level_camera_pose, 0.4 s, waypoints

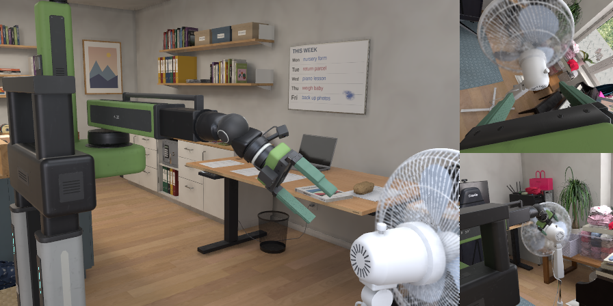R 191 252 863, 71 58 -38, 20 -70 -68, 110. Camera 1347, 0 16 99, 100 -1 0
R548563466571558462520430432110

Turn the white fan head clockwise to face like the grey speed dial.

done
